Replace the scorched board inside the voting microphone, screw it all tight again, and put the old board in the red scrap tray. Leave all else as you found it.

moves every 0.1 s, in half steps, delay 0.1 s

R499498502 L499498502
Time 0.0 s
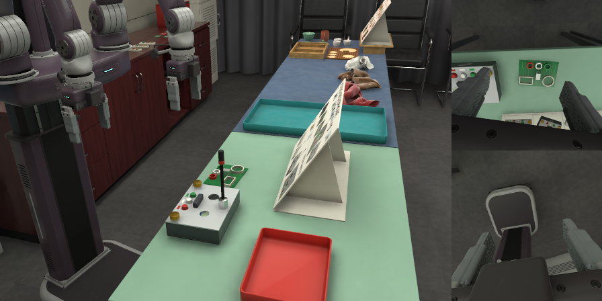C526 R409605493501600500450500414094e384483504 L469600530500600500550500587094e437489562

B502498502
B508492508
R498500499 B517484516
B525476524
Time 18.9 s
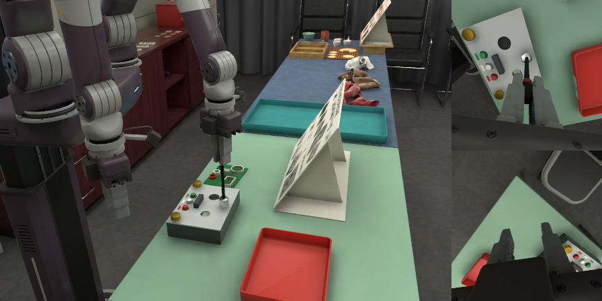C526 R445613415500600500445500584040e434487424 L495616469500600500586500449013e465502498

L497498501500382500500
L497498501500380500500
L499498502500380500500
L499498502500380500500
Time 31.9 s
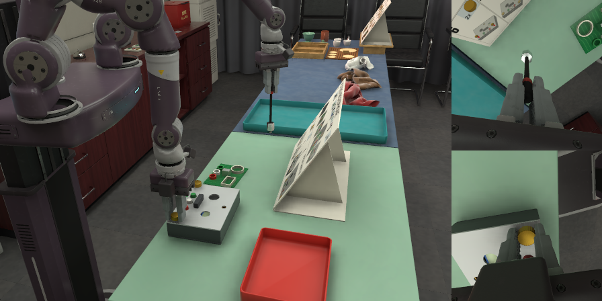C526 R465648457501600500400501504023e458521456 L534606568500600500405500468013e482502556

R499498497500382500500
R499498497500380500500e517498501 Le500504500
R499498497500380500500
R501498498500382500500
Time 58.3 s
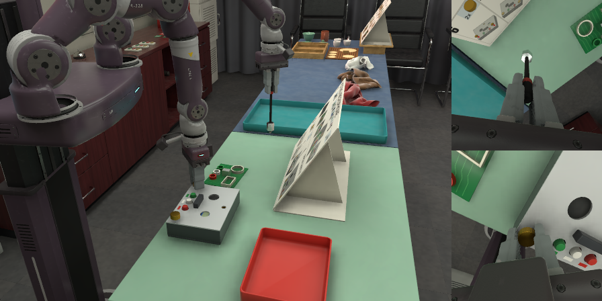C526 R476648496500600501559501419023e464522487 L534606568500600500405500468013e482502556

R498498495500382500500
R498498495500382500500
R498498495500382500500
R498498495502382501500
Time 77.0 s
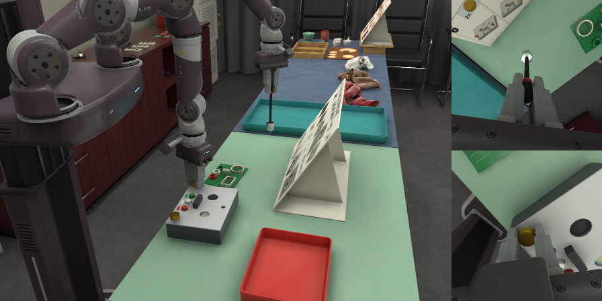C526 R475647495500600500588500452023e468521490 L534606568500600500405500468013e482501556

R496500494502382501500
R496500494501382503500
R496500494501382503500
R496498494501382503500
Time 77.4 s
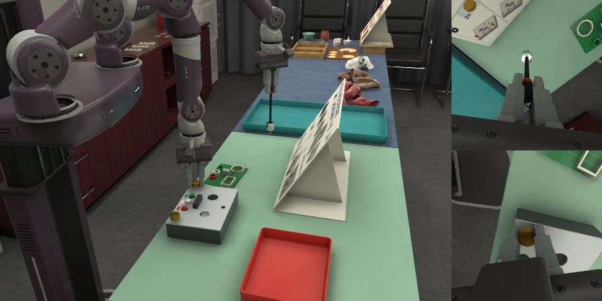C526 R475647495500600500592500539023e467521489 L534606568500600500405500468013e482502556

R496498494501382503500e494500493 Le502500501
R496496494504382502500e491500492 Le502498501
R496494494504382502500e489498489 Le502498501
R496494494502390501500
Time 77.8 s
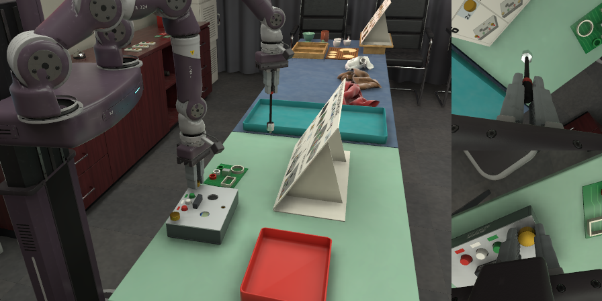C526 R475647495499600500527500596023e465520488 L534606568500600500405500468013e483501556

R496496494502432501500
hold
hold
hold
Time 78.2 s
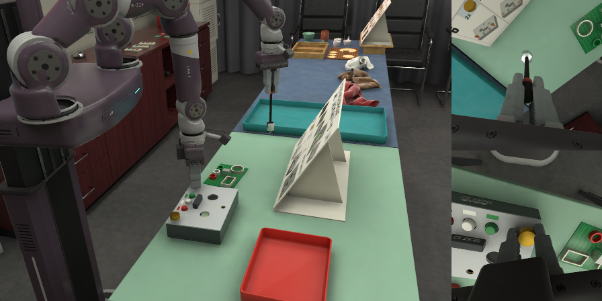C526 R475647495499600500485500599023e465520488 L534606568500600500405500468013e483501556

R495500496
R495504496500502500517
hold
hold
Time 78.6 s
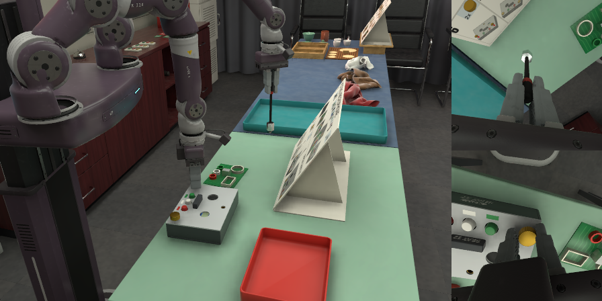C526 R474647495499600500485500599040e465521488 L534606568500600500405500468013e483501556

hold
R498496499500508500500
R499482497500538500500
R500466496498574499500
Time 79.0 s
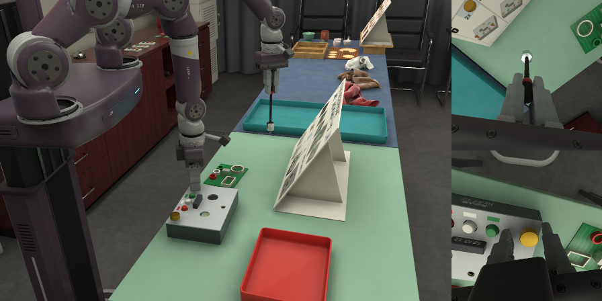C526 R475647495499600500491500600040e465520487 L534606568500600500405500468013e483501556

R499466493498596499500
R499476487498604499500e497478488 Le502500501
R500484480497608501500
R499490478497608501522
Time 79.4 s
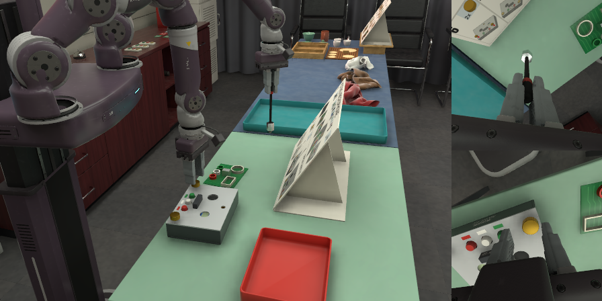C526 R475641493499600500559500581040e465514485 L534606568500600500405500468013e483501556

R500498474498608499500
R501502472498608499500
R501502472498608499500
R501502472498608499500
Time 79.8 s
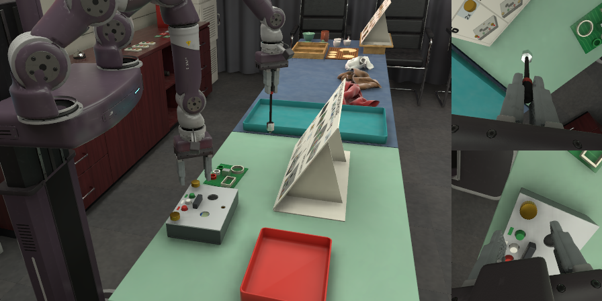C526 R476640488499600500599501512062e467514481 L534606568500600500405500468013e483501556

R499502471498606499500
R499502471498606499500
R499502471498606499500
R499502471497608501500
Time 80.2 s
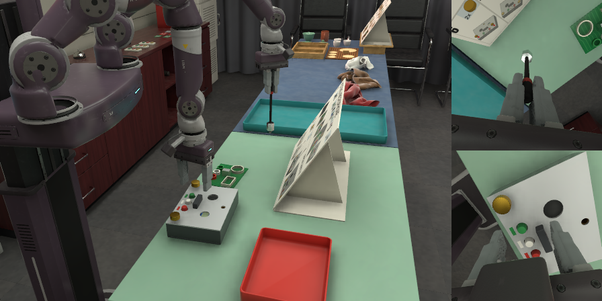C526 R477641482499600500577500436062e469514477 L534606568500600500405500468013e483501556

R501502472498608499500
R501502472498606499500
R501502472498600499500
R499502476500590500500
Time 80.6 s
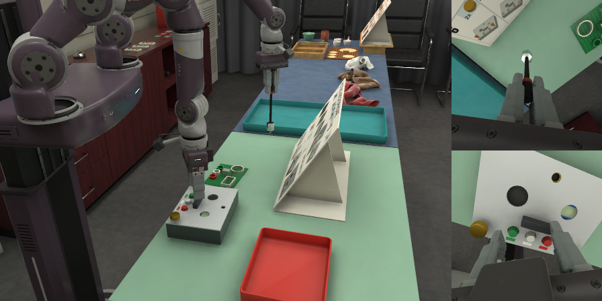C526 R477641476499600499507499400062e470515472 L534606568500600500405500468013e483501556

R497500486500554500500
hold
hold
hold
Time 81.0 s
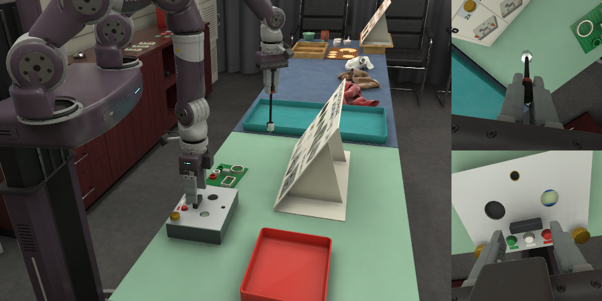C526 R477642473499600500473499404062e470515470 L534606568500600500405500468013e483501556

R499512497
R499526497501498498500
R499530497
R501526498
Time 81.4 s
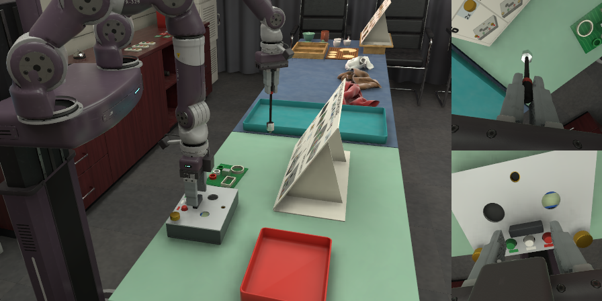C526 R478646473499600500475500403062e470520470 L534606568500600500405500468013e483501556

R498514499
R498504499501500498460
R498498499501500498460
R498498499500500500460
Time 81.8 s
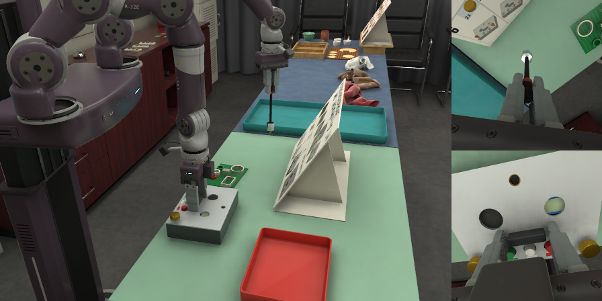C526 R478649473500600500475500403047e469522470 L534606568500600500405500468013e483501556

R498498499500500500490
R499498497500500500490
R499498497501500498490
R496498498
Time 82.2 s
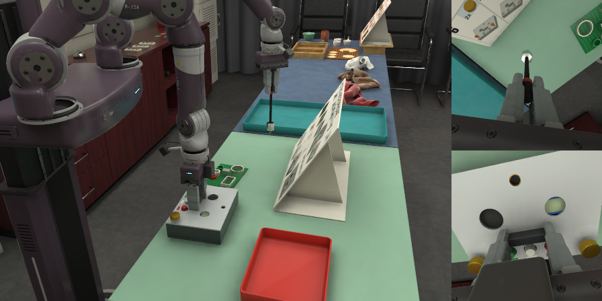C526 R478648473500600500475500403047e469522470 L534606568500600500405500468013e483501556

hold
R498490499
R497472497
R500454494500498500500
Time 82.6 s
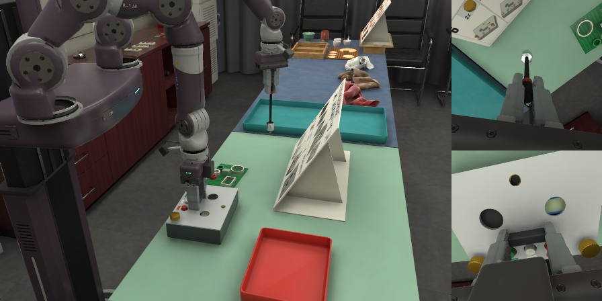C526 R478647473500600500475500403047e469519470 L534606568500600500405500468013e483501556

R504442486499492502500
R511448474499484502500
R523472455500474500500
R533494442500468500500
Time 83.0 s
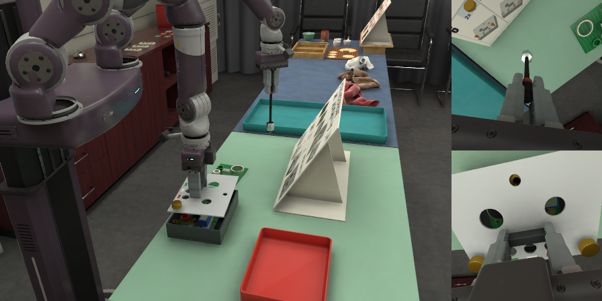C526 R481636470500600500483500401047e473509465 L534606568500600500405500468013e483501556

R533500442500468500500
R525502452498474499500
R520500458498478499500
R518500462497478501500
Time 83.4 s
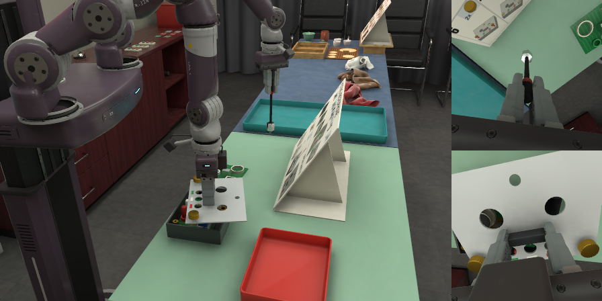C526 R488637458500600501505501400047e478510456 L534606567500600500405500468013e483500556

R521500461497478501500e504508471 Le494512498
R531502448497470501500e496512459
R540500426497458503500
R554496403497446501500
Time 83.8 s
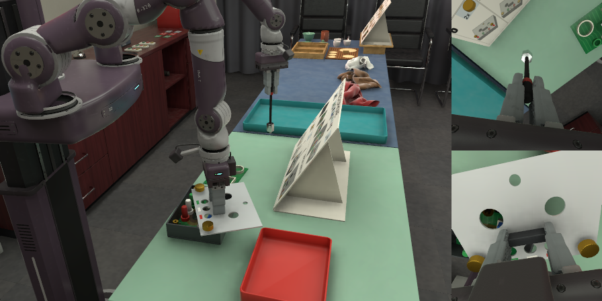C526 R494637450500600501526501403047e479512446 L534606568500600500405500468013e482502556

R559500401500444500500
R559502406499446497500
R557500407499446497500
R556500409498446499500
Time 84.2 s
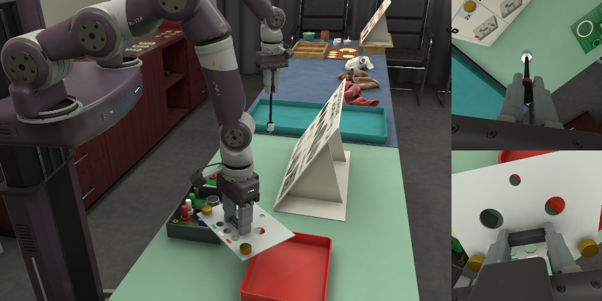C526 R507638429499600501563501422047e479517432 L534606567500600500405500468013e482502556

R558500409500446500500
R558500409501446498500
R558500409501446498500
R549514425499456497500
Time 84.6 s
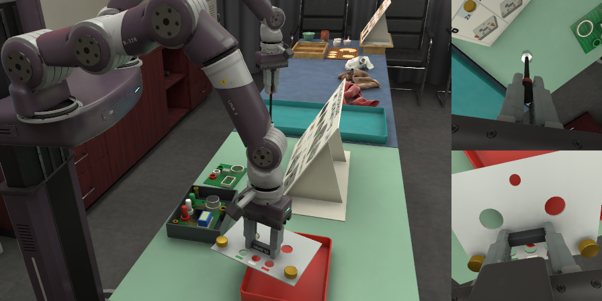C526 R519638409499600501589502454047e479527421 L534606567500600500405500468013e482502556

R534532449499470497500
R517546475499482497500
R506550492
R500542500
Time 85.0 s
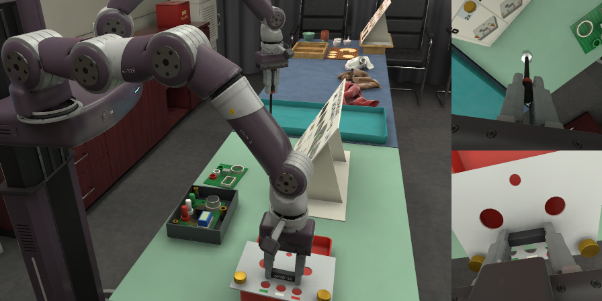C526 R526646399499600500596501473047e479542417 L534606567500600500405500468013e482502556

R498528504
R498514504
hold
hold
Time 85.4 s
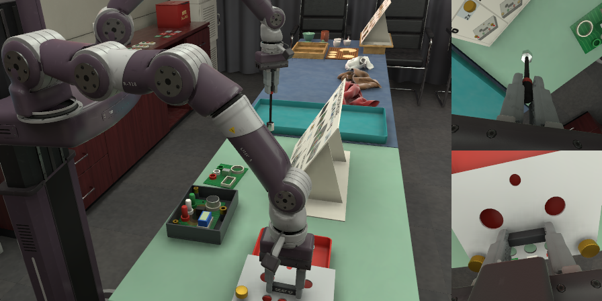C526 R526651399501600499596499473047e479545417 L534606567500600500405500468013e482502556

R497502503501500503515
hold
hold
hold
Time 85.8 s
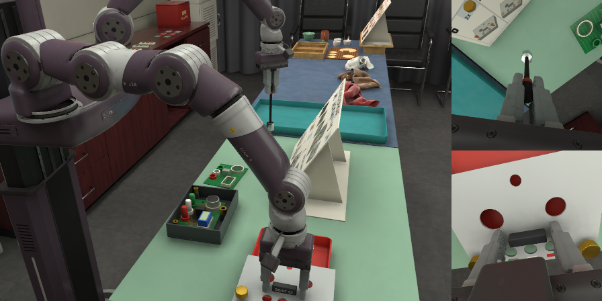C526 R526651399500600499596500473062e479545418 L534606567500600500405500468013e482502556

R497500501502500501500
R497486501
R497464503
R491450511500506500500
